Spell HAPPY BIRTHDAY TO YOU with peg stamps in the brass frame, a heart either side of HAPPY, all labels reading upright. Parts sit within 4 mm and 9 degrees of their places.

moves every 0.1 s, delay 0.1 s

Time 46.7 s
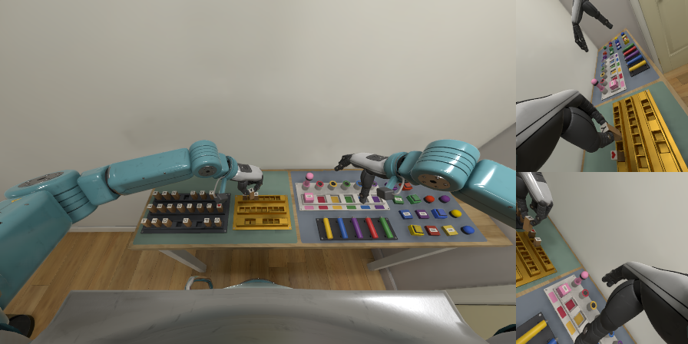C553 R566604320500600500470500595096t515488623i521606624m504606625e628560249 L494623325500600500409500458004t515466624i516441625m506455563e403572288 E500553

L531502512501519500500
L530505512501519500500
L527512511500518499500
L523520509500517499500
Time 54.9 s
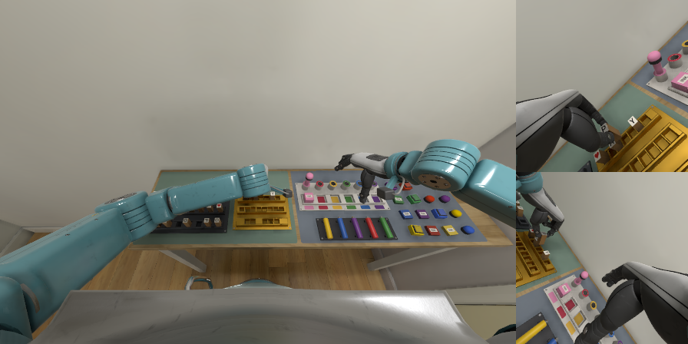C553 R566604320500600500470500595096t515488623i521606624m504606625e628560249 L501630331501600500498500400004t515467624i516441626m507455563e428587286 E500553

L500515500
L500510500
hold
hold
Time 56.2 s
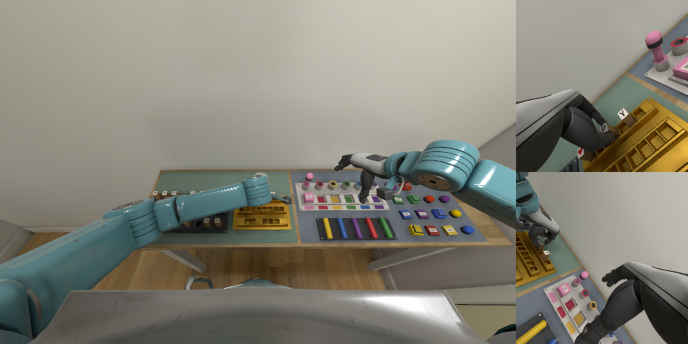C553 R566604320500600500470500595096t515488623i521606624m504606625e628560249 L501642332501600500501500400004t516467624i516441626m507455563e431591283 E500553

hold
hold
L500501500t501493498i501506498
Lt499500500i500501500
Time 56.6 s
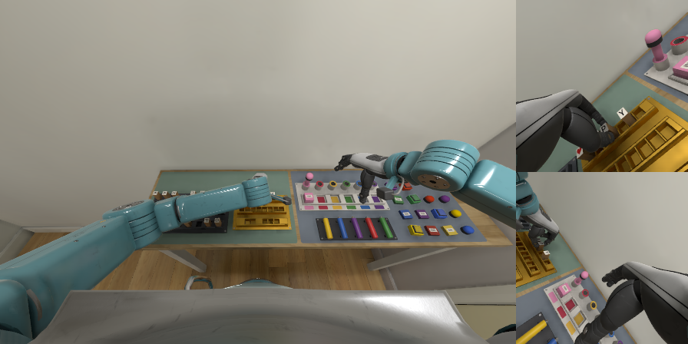C553 R566604320500600500470500595096t515488623i521606624m504606625e628560249 L501642332501600500501500400004t516467624i516441626m507455563e431591283 E500553

L500500500500500501500t500501500i500499500
L500499500t500502500i500498500
L500494500t500502500i500498500
L499488500t500503500i499497500
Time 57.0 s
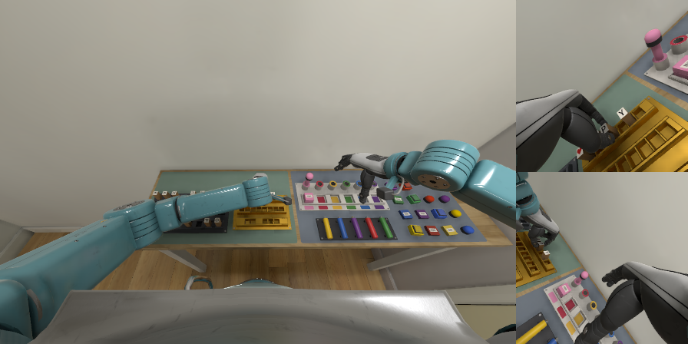C553 R566604320500600500470500595096t515488623i521606624m504606625e628560249 L501642332500600500501500400006t515469624i516439626m507455563e431591283 E500553

L492479500t500504500i499495500m500501504
L483473501t500502500i500496500
L467477501m499501508
L454486501e456491496
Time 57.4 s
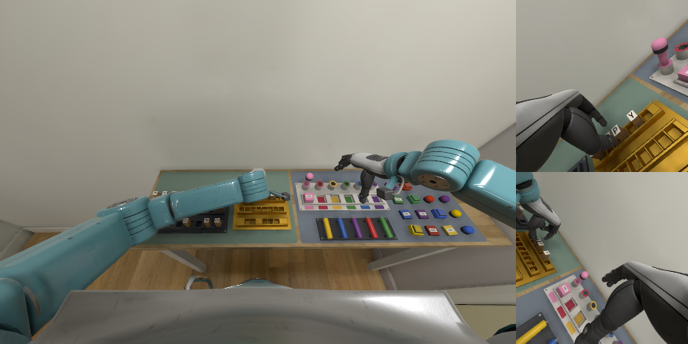C553 R565604320500600500470500595096t515488623i521606624m504606625e628560249 L497634332500600500501500400012t515472624i515435626m507456566e427589284 E500553

L445494501e449490490
L443498501i500501499m500499503e449489485
L443500501m500500502e450487481
L443501501m500500502e452484479
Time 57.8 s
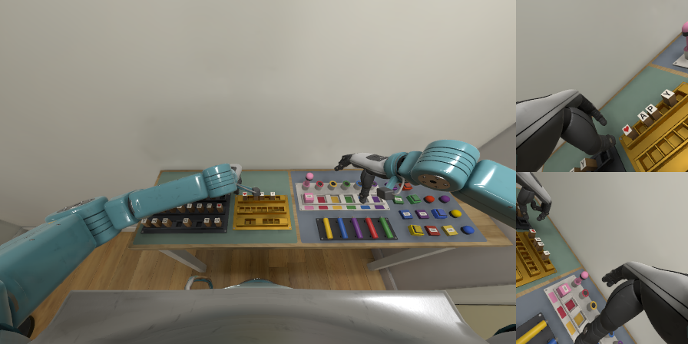C553 R566604320500600500470500595096t515488623i521606624m504606625e628560248 L476630332500600500501500400012t515472624i516434626m506457571e407585280 E500553

L444503501m500500502e456483477
L447506501e461483476
L457513500e472488479
L469519500e483494484
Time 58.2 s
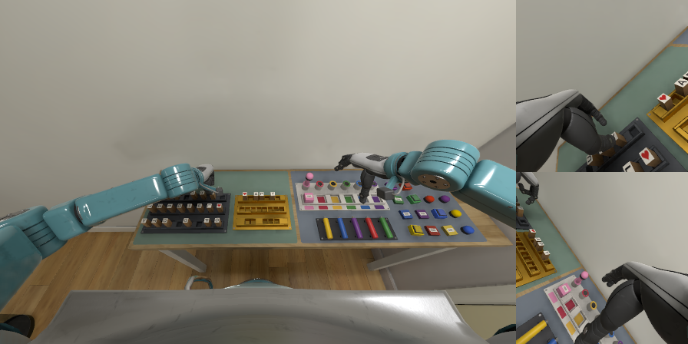C553 R566604320500600500470500595096t515488623i521606624m504606625e628560248 L453631332500600500501500400011t515472624i516435625m506457574e389578271 E500553

L484521500
L494519501
L500514500
L501510500
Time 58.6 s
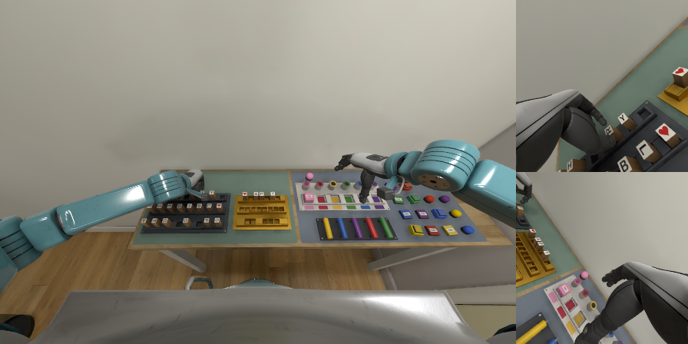C553 R566604320500600500470500595096t515488623i521606624m504606625e628560249 L444639332500600500501500400012t515472624i516435625m506456574e385577266 E500553

hold
hold
L500500500
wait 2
Lt500495500i500503500
L500501500
